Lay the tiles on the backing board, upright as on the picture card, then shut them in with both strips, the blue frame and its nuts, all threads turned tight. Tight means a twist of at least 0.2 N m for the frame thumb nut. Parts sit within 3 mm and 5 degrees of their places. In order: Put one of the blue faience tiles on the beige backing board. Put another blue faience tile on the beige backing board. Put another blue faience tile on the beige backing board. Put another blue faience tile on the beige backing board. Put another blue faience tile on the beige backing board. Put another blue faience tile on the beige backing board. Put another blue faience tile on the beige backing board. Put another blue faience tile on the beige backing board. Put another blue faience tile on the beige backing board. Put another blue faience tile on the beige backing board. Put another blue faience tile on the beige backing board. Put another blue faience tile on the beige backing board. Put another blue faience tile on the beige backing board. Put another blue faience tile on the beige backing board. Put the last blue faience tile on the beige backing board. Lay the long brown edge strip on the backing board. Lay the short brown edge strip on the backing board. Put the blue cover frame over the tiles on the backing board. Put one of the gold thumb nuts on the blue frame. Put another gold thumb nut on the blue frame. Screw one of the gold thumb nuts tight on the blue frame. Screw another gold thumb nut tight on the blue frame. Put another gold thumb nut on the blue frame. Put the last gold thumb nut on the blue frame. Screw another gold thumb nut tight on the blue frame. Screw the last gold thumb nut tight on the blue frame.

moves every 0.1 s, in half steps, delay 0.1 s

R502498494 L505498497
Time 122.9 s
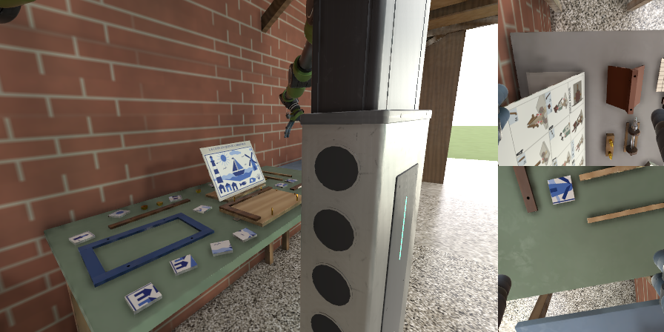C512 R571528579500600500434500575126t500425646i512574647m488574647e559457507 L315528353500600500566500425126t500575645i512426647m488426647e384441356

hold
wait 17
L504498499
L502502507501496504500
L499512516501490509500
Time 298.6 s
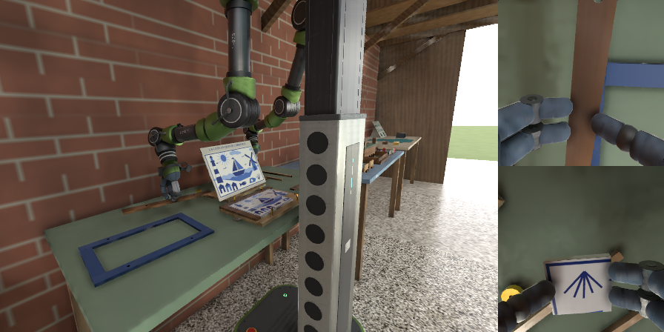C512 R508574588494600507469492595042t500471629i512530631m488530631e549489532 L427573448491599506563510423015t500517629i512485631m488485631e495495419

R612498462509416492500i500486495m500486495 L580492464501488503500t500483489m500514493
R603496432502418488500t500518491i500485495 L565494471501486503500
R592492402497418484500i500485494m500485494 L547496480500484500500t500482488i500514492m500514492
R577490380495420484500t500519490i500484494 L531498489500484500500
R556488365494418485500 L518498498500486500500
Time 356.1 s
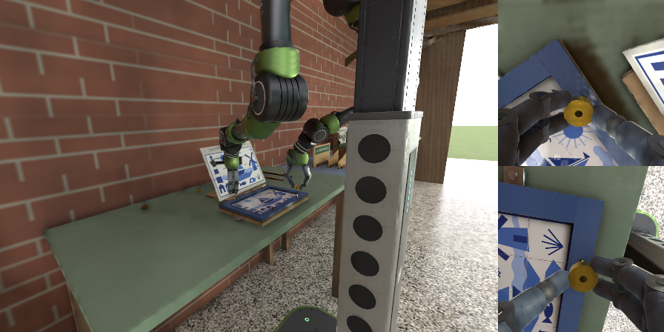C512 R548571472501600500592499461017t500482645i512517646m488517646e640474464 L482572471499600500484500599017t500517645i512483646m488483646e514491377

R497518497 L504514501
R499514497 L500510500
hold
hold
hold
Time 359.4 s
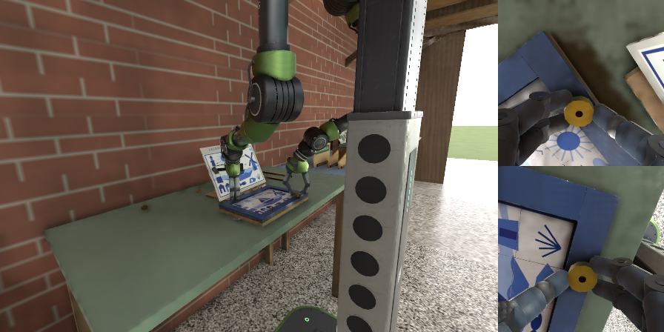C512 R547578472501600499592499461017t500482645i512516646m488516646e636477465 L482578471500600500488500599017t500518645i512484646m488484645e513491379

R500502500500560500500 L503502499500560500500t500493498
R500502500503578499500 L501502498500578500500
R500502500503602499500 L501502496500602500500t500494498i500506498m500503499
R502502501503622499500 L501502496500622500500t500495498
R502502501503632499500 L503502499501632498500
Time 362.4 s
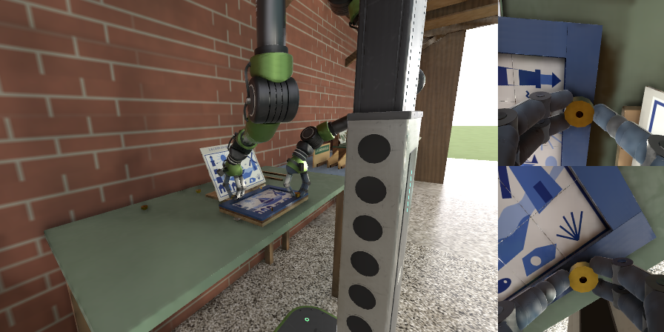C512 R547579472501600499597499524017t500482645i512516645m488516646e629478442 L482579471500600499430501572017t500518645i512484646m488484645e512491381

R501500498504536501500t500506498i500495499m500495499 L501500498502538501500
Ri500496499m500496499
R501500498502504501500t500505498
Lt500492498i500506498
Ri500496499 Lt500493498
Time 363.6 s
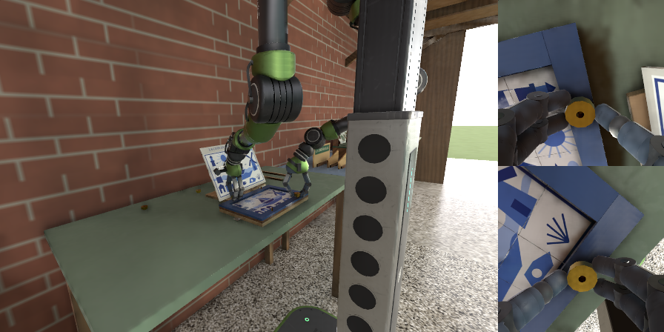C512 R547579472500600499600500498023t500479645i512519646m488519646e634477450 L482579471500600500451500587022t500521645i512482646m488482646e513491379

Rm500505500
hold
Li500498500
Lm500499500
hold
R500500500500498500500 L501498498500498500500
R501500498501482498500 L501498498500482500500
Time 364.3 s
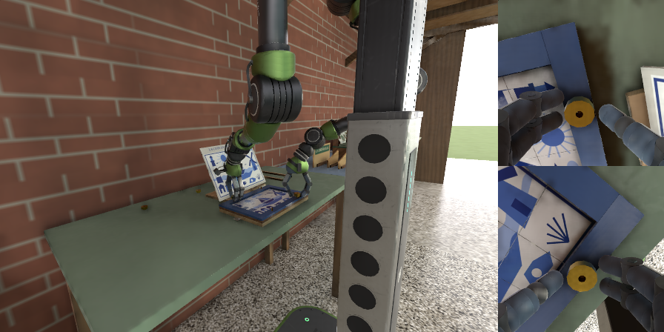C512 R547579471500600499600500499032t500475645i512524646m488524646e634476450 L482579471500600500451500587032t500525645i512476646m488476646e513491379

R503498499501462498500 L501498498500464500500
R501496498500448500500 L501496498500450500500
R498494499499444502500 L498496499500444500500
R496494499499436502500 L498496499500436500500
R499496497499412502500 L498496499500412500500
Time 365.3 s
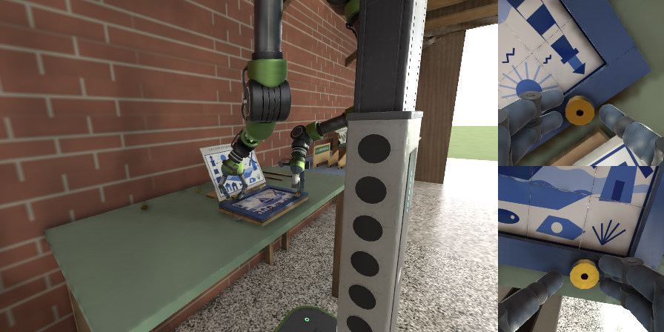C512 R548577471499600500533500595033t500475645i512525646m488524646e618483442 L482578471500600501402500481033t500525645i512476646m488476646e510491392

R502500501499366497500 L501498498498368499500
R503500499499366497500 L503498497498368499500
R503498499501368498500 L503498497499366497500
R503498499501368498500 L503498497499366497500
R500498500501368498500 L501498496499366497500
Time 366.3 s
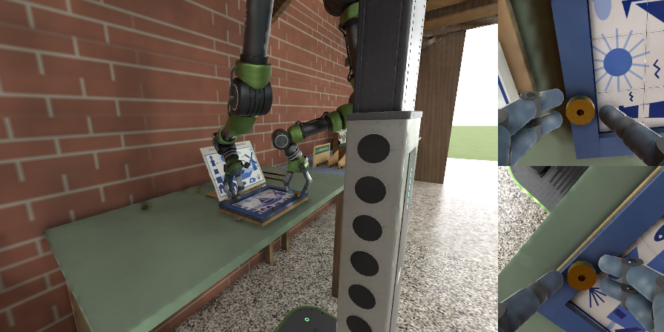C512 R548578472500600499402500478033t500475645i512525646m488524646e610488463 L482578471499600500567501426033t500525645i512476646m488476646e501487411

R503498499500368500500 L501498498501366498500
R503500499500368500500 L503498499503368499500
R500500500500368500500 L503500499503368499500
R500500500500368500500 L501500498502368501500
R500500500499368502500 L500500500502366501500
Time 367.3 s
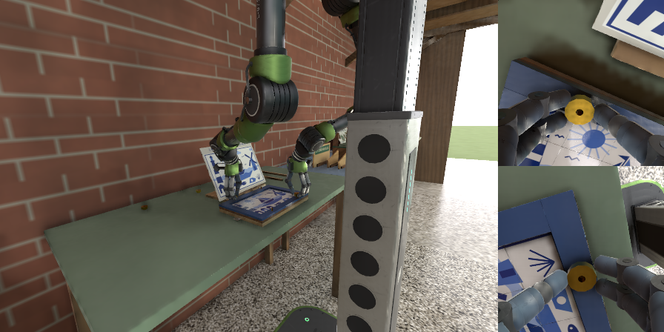C512 R548578472502600500567499426022t500481644i512519645m488519645e630480477 L482578471501600498531501595022t500520646i512482647m488480646e511491384

R501502496497436501500t500497501m500503501 L498502499503434503500i500500499m500505500
R501500496497444501500i500497501 L501502498501442503500t500492497i500507498m500505498
R501500498499476502500t500505498i500497499m500496499 L501500498501476503500t500479491i500516495m500512495
R500500500499516502500t500519492i500488495m500485495 L501500498501516503500t500475488i500519493m500515493
R500500500499546502500t500530485i500479490m500476490 L501500498499546502500t500481491i500515494m500511495
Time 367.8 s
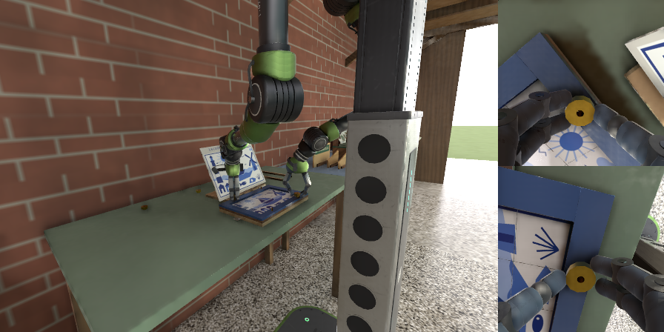C512 R548578472501600500591499458021t500479645i512517646m488519646e636477466 L482579471500600500492500600017t500518645i512484646m488485646e513491379

R500498500500558500500t500532483i500476489m500477490 L500498500500558500500t500479491i500517494m500512495
R502498501502574501500i500476489 L501498498500574500500t500477490i500519493m500514495
R502498501503598499500 L501498498500598500500t500475488i500521491m500516493
R502498501503620499500 L501498496500620500500
R503498499503630499500t500529485m500480491 L501498498501630498500t500476489i500520492
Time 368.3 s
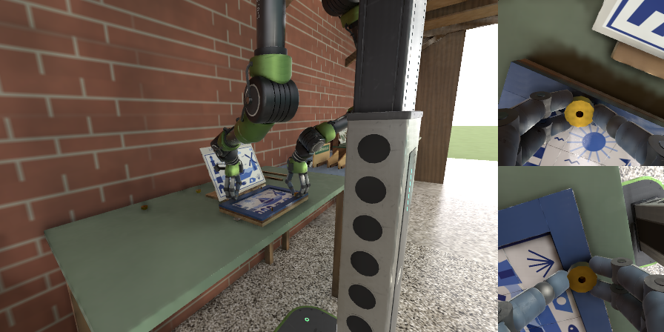C512 R547579472501600499552498415015t500482644i512516646m488514645e630479476 L482579471499600499548502588015t500517644i512484646m488486645e511491383

R504498499503632499500 L501498498501634496500i500519492m500515494
R505498497503632499500 L501498498501634498500
R505496497501632496500 L501498496501636498500
R503496497501632496500 L501496498499636497500t500478489
R503498497501632496500 L501496498498634499500
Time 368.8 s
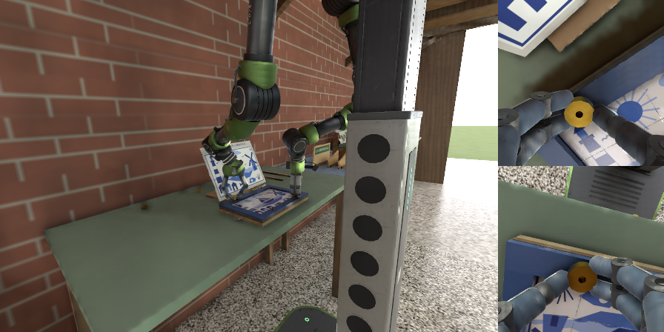C512 R548579472499600499451499413016t500482644i512516646m488514645e618486472 L482579471499600501600501502015t500517644i512484646m488486645e504490398

R504498495501632498500 L501496498498634499500
R504496495501632498500t500528486i500477489 L501496498498634499500
R502496494499632497500 L501496498498634499500
R502496494499632497500 L501496498498634499500
R502498494501632498500 L501496498498636499500
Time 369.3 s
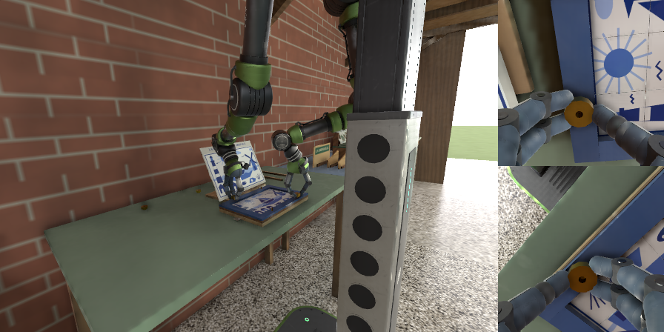C512 R548579472500600500400500499016t500483644i512516646m488514645e610488463 L482579471500600501551501414015t500517644i512484646m488485645e501487411

R500498494501632498500 L501496498497636501500
R500496494500632500500 L500496500497634501500
R499496496500634500500 L500496500497634501500
R499496496500634500500t500526487 L500496500499634502500
R497498495500634500500 L501496498499636502500
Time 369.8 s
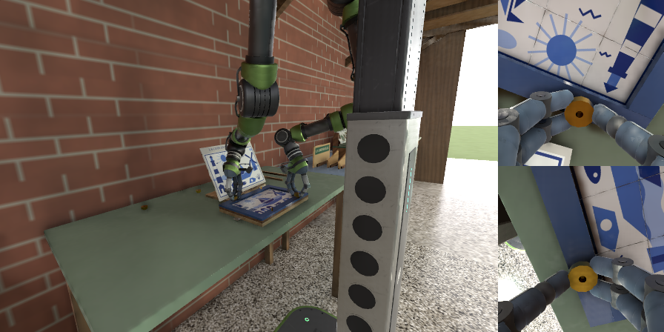C512 R548579472501600500450501587015t500483644i512517646m488514645e610488455 L482579471501600500450501413015t500517644i512484646m488486645e506488409

R497498497501634503500 L501496498499636502500
R497496497501634503500 L503496499499636502500
R497496497501634503500 L503496499501634503500
R498496499502634501500 L503496499502634501500
R498496499502634501500 L503496499502636501500
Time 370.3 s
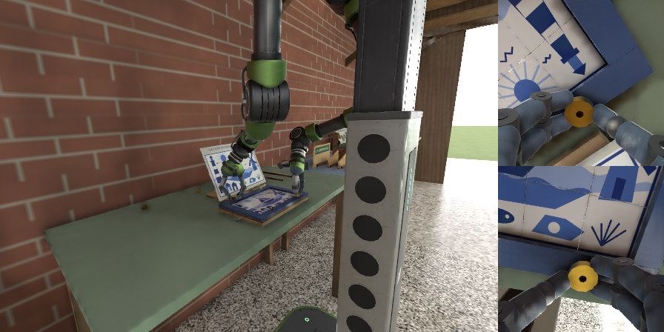C512 R548579471502600499560500580015t500483644i512517646m488514645e619482441 L482579471501600499401501512015t500517644i512485646m488486645e511491390

R498496499504622501500t500515494i500486495m500489496 L503496499501624503500t500487495i500511496m500508497
R500496500503596503500t500501500i500499500m500499500 L501496498503598503500t500499500i500501500m500501500
R502496501503574503500t500499500i500501500m500501500 L501496498503574503500t500501500i500499500m500499500
R502498501503562503500t500498500i500502500m500502500 L501496498502562501500t500502500i500497500m500497500
R499498502504556501500t500498500i500504500m500504500 L501498498500558500500t500503500i500497500m500496500
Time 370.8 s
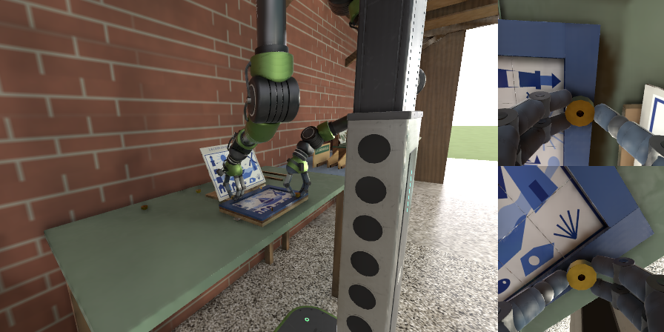C512 R548579471502600498598499522020t500480644i512518646m488516646e629478442 L482579471500600499433500574019t500520645i512483647m488484646e512491381

R497498503504540501500t500498499i500504500m500504500 L500498500502542501500t500505500i500494500m500493500
Lt500506500i500494500m500492500
L500500500t500504500m500495500
R500498500501502503500t500499500i500502500m500503500 Lt500501500
Rt500498501i500502500m500504501
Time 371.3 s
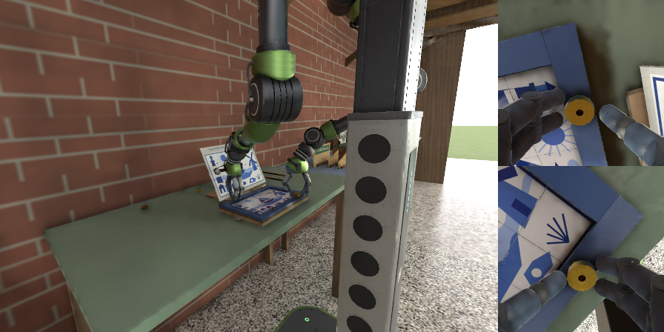C512 R547579472501600499600499499026t500478644i512522646m488519645e634477450 L482578471499600500451500587033t500526645i512477646m488476646e513491378

Rt500497502m500504501 Li500499500
R500500500500498500500m500503501
R502500501501484498500i500501500 L501498498500484500500t500500501m500499501
R500498500501464498500 L501498498498464499500
R499496497500448500500m500501500 L500498500500448500500
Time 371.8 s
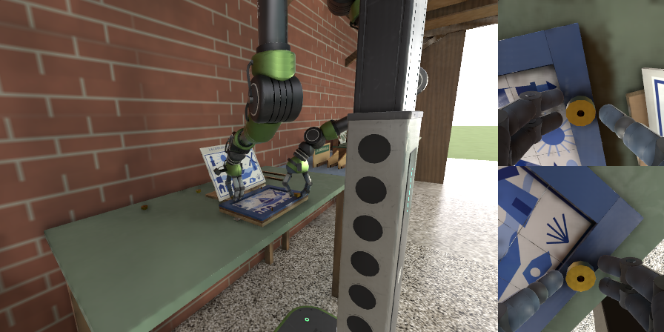C512 R548579472501600499600499505032t500475646i512524646m488524647e634477448 L482578471500600500446500584033t500525645i512476646m488476646e513491378

R497496497499442502500 L498496499500442500500
R499496497499434502500 L498496499500434500500
R499496497499410502500 L498494499500412500500
R500496500497386501500 L500496500500388500500
R500496500497372501500 L500496500499372502500
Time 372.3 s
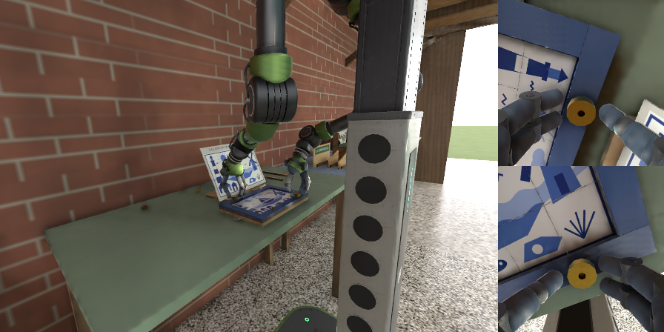C512 R548578471501600501582499558033t500475646i512524646m488524647e625479440 L482578470501600500410501543033t500526646i512476646m488475647e512491383

R500498500498368499500 L500498500499366502500
R502500501498368499500 L500498500499366502500
R502500501499368497500 L500498500498366499500
R503498499499368497500 L501498498498368499500
R503498499499366497500 L503498497499368497500
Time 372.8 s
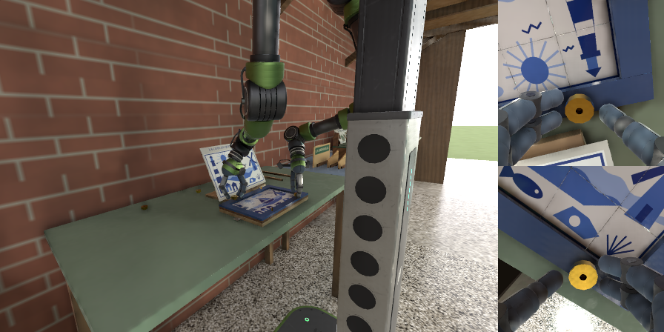C512 R548577471499600500491500600033t500475646i512524646m488524647e614485447 L481578471499600501418500442033t500526646i512476646m488475647e509490399

R503500499501366498500 L503498497499368497500
R502500501501366498500 L503498497499366497500
R502500501501368498500 L503500497499366497500
R500498500501368498500 L503500497499366497500
R501498498500368500500 L503498499501368498500
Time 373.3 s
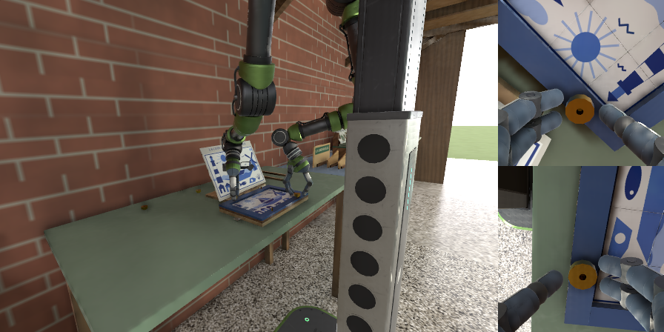C512 R548578472500600500408500540033t500475646i512524646m488524647e609488458 L482578471499600501510501401033t500526646i512476646m488475647e504487412

R501498498500368500500 L501498498501368498500
R501500498500368500500 L501498498501368498500
R501500498500368500500 L501498498501366498500
R501500498500368500500 L503498499501366498500
R502498501500368500500 L503500499503366499500
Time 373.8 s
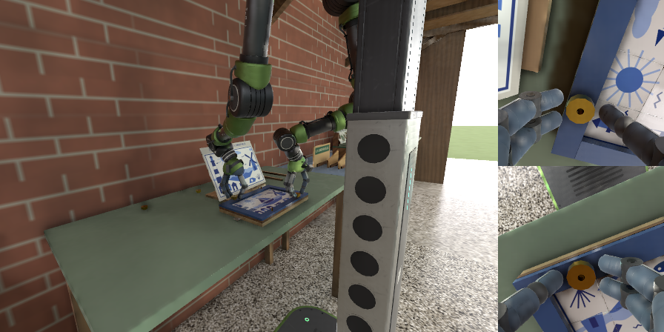C512 R548578472500600499420500440033t500475646i512524646m488524647e612488466 L482578471499600500592501460033t500526646i512476646m488475647e500488407

R500498500500368500500 L503500499503368499500
R501500498499368502500 L501500498502368501500
R501500498499368502500 L500500500502368501500
R501502498499368502500t500505500i500495500m500494500 L500502500502366501500t500494500i500505500m500506500
R501502498499368502500i500490500m500490500 L498502499502366501500i500510500
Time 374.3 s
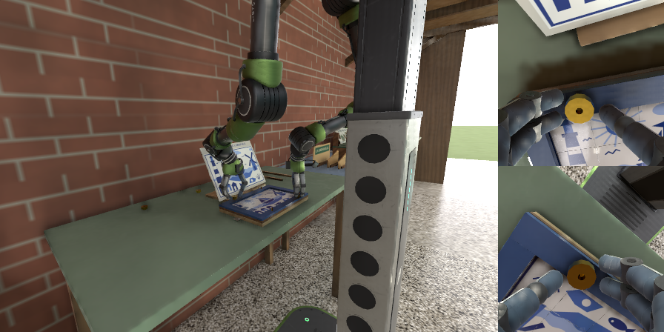C512 R548578472501600499514499401033t500475646i512524646m488524647e622484475 L482578471500600499580501560033t500525646i512476646m488475647e506491392

R503502499499376502500t500505500m500495500 L499502497503374503500t500494500i500505500m500506500
R501502498499400504500t500505500i500495500m500495500 L500500500503398503500t500494500i500505500m500506500
R501502496499422504500t500505500i500497500m500499500 L500500500503422503500t500497499i500501500m500502499
R501502496497436503500t500507497i500495498m500494498 L498500499503436503500t500487495i500509497m500509497
R501502498497442501500t500516493i500488495m500487495 L499502497501442503500t500479489i500517493m500515493
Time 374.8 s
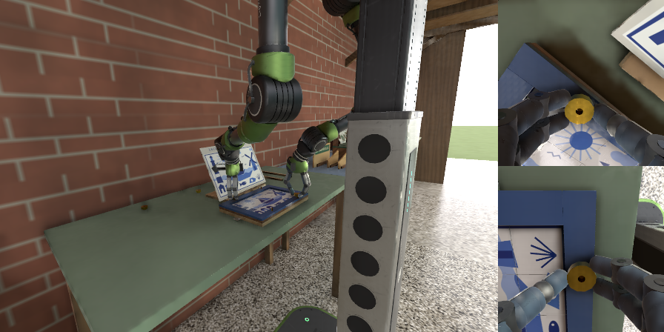C512 R548578472501600500583499444020t500480646i512516647m488517647e634478473 L482578471501600499508501600019t500519646i512482647m488483647e513491381

R501502498497476501500t500522489i500484493m500483493 L499500497501476503500t500479490i500517493m500515494
R501500498499518502500 L501500496501516503500
R501500496499548502500t500521490i500484494m500482493 L501500496499546502500t500480491i500517493
R501498498499560502500t500522489i500484493 L501498498500558500500t500479490i500518493m500515494
R501498498500574500500m500483493 L501498498500574500500
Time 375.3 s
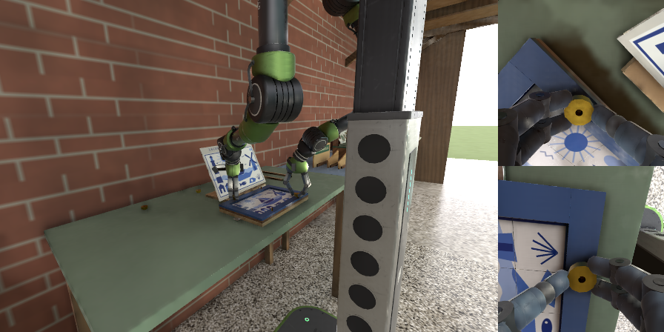C512 R548579472501600499583499445015t500482644i512514645m488515646e635477470 L482579471500600499507501600015t500517644i512484646m488485645e513491380

R501498498501598498500 L499498496500598500500
R501498498503620499500i500484493 L501498496500620500500
R501498498503632499500t500522489m500482492 L501498498501632498500
R503498499503636499500i500483493 L501498498501636498500
R503498497503636499500t500522489m500481492 L499498497501636498500
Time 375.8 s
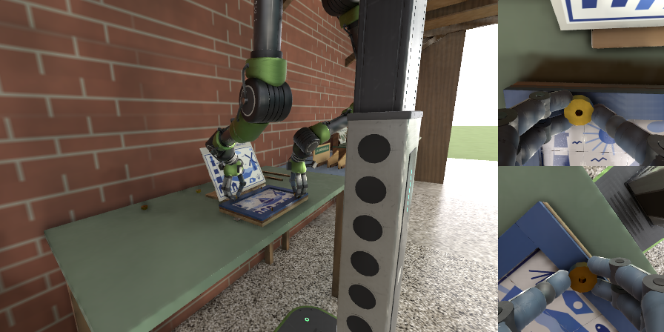C512 R548579472500600499514499401015t500483644i512514645m488515646e625482477 L482579471499600499579501561015t500516644i512484646m488486645e509491388

R501498496503636499500 L499498497501634498500
R501498496501634498500 L501498498499634497500
R501498496499634497500 L501498498498634499500
R501498496499634496500 L501498498498634499500
R501498496501634496500 L500498500498634499500
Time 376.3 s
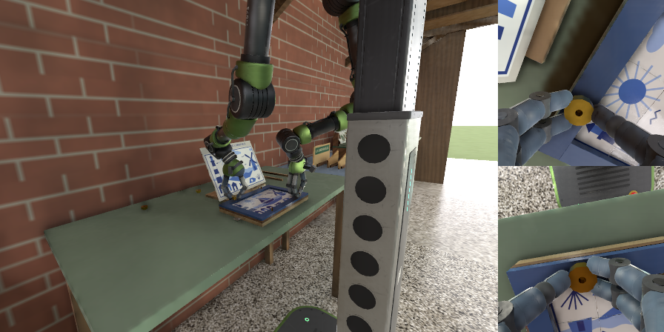C512 R548579472499600499420499440015t500483644i512514645m488515646e614487468 L482579471499600501592501461015t500516644i512484646m488486645e501489404

R501498496501634496500 L500498500498636499500
R501498496501632498500 L500498500498636499500
R501498496501632498500 L500498500498634499500
R501498496500632500500 L500498500497634501500
R501498496500632500500 L502498501497634501500
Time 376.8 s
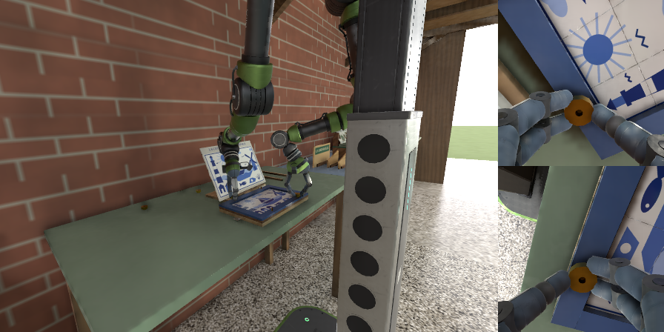C512 R548579472500600500409500541015t500483644i512514645m488515646e609488460 L482579470500600501511501401015t500517644i512484646m488486645e502486412

R501498496500632500500 L502498501499636502500
R501498498498632499500 L502498501499636502500
R501498498498632499500 L503498499499636502500
R501498498500632500500 L503498499499634502500
R501498498501632498500 L503498499499634502500
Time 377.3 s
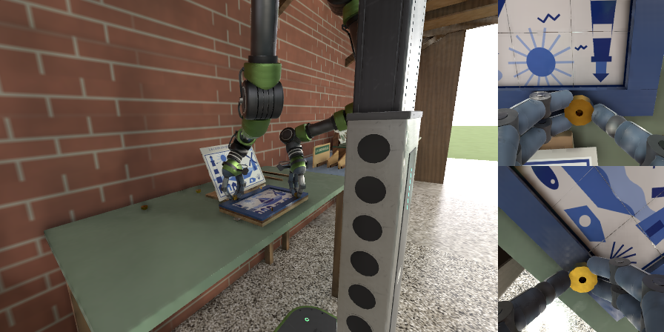C512 R548579472501600499491501600015t500483644i512514645m488515646e612486450 L481579471501600500419501442015t500517644i512484646m488486645e508489404

R501498498503632499500 L503498499499636502500
R501498498502634501500 L503498499501636503500
R501498498502634501500 L503498497502636501500
R501498498501620503500t500513495i500490496m500489496 L503496497502622501500t500488495i500510496m500508497
R501496498501594503500t500501500i500499500m500499500 L501496498503598503500t500499500i500501500m500501500
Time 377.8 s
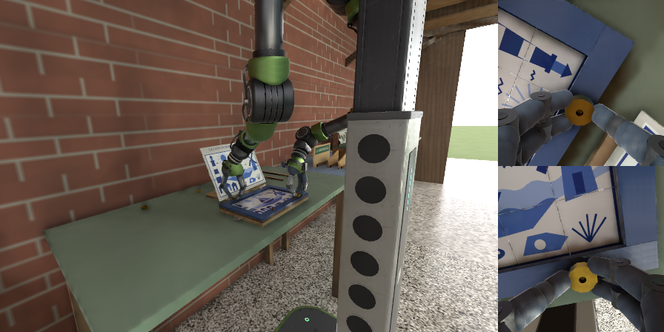C512 R547579472502600499582499557015t500483644i512514646m488516646e621481440 L482579471501600499409502542015t500517644i512485646m488486645e511491386

R503498497502572501500t500498500i500501500m500501500 L501498498503574503500t500501500i500498500m500498500
R503498497503562499500t500497500i500502500m500502500 L501498498502562501500t500502500i500497500m500497500
R503498499504556499500t500497500i500503500m500503500 L501498498502558501500t500503500i500497500m500496500
R500498500504540501500t500496500i500506500m500507500 L500498500502542501500t500504500i500494500m500493500
Rt500494501i500507500 L500498500502522501500t500505500m500492500
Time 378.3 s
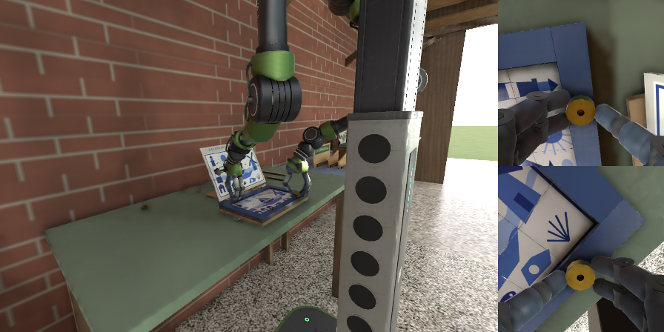C512 R548578472502600498600498504023t500479644i512518646m488519646e632477447 L482578471500600499446500584023t500521645i512481646m488482646e513491379

Lm500495500
Rt500498501 Li500498500m500497501
Rm500501500
Rm500501500
Li500499500
hold
R498500499
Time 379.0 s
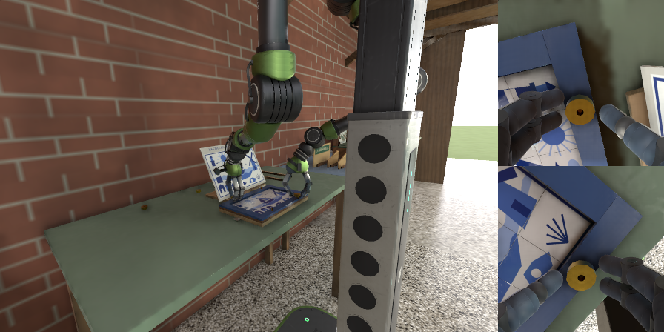C512 R548578472501600499600499499033t500474645i512525646m488524646e634476450 L482578471500600500451500587033t500526645i512476646m488475647e513491378

hold
hold
hold
R503500499500480500500 L501500498500480500500
R503500499500460500500 L499500497500460500500
R500498500499446502500 L499498497500446500500
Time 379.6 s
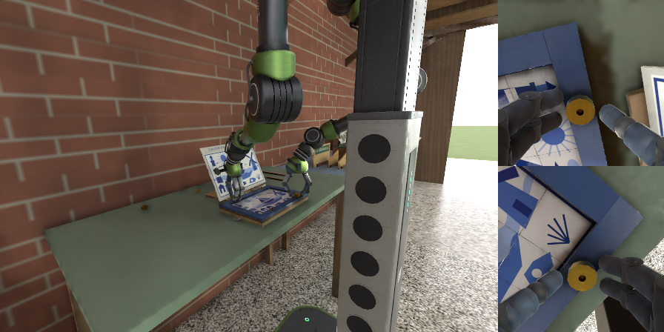C512 R548579472501600499600499502033t500474645i512525646m488524646e634477449 L482578471500600500448500586033t500526645i512475646m488475647e513491379

R497498497499442502500 L498496499500442500500
R497498497499430502500 L500496500500430500500
R499496497499404502500 L500496500500406500500
R500496500497382501500 L500496500500382500500
R500496500498370499500 L497496501499370502500
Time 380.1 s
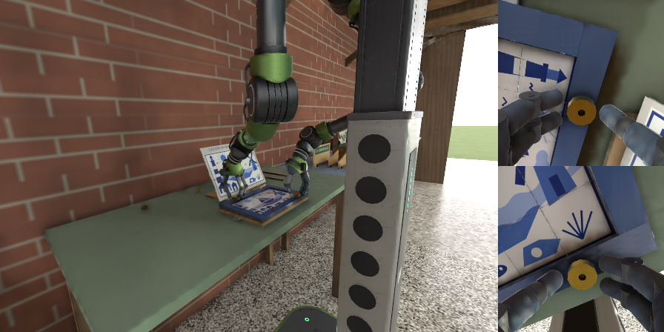C512 R548578471500600500579500561033t500474645i512525646m488524646e622480439 L482578470501600500408501539033t500526645i512475646m488475647e511491386

R500498500498368499500 L498498499499366502500
R502500501498368499500 L500498500497368501500
R504500501499368497500 L503498499498368499500
R504500501499366497500 L503498499498366499500
R503498499499366497500 L503500497499366497500
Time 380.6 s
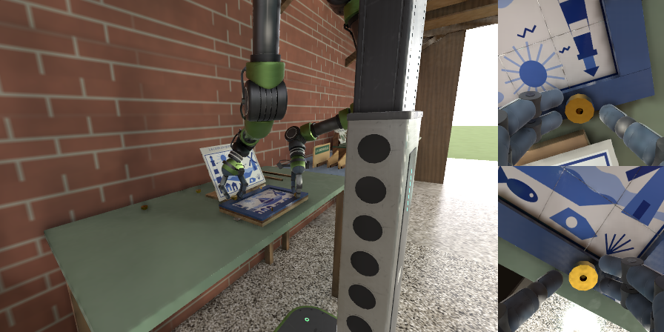C512 R548578471499600500497500600033t500474645i512525646m488524646e614485447 L482578471499600501414500448033t500526645i512475646m488475647e509490400

R503498499501366498500 L501498496499366497500
R502498501501368498500 L501498496499368497500
R500500500501368498500 L503498497499368497500
R501500498501368498500 L503498497499368497500
R501498498500368500500 L503498499501366498500
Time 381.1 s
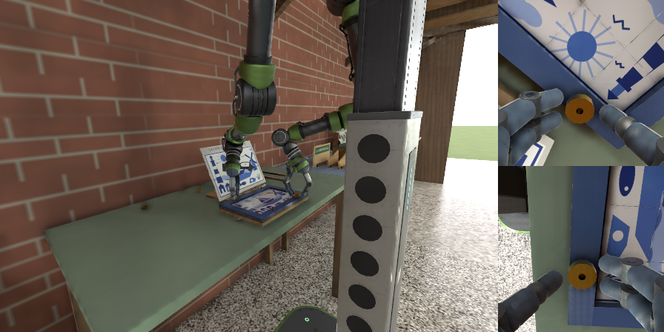C512 R548578472500600499411500546033t500474645i512525646m488524646e609488459 L482578471499600501504501400033t500526645i512475646m488475647e503487412

R501498498500368500500 L501498498501366498500
R501500498500368500500 L501500498501368498500
R500500500500368500500 L503500499501368498500
R502498501500368500500 L503498499501368498500
R502498501500368500500 L503498499503366499500
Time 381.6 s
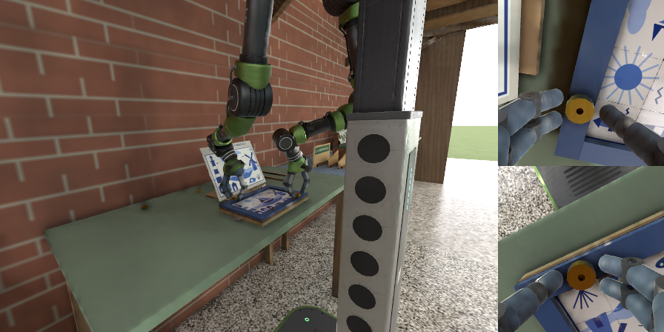C512 R548578472500600499416500445033t500474645i512525646m488524646e612488466 L482578471499600500589501454033t500526645i512475646m488475647e500488407

R501498498499368502500 L501498498502366501500
R501500498499368502500 L500500500502366501500
R501502498499368502500 L500502500502368501500
R501502498499368502500t500508500i500493500m500493500 L500502500502368501500t500493500i500507500m500507500
R501502498499368502500t500503499i500499500m500499500 L499502497503368503500t500498500i500501500m500502500
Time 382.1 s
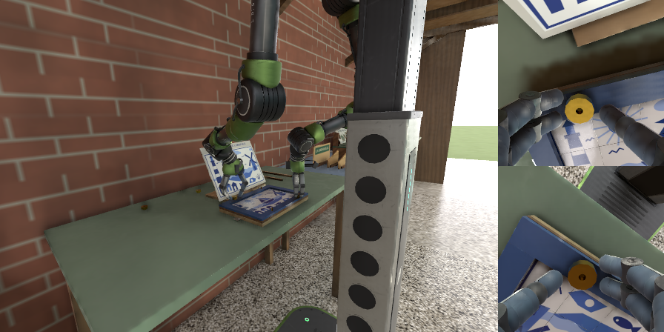C512 R548578472501600499507499400033t500474645i512525646m488524646e622483475 L482578471500600499583501555033t500526645i512475646m488475647e507491392

R501502498499380502500t500513496i500491498m500490498 L498502499503378503500t500488496i500509497m500510497
R501502498499404504500t500505500i500496500m500495500 L500500500503402503500t500496500i500504500m500505500
R501502496497426503500t500500501 L500500500503426503500t500502501
R501502496497438503500i500502501m500501501 L499500497503438503500t500501501i500498501m500499501
R501502496497448501500t500512495i500492497m500492497 L499502497501448503500t500488495i500508497m500509496
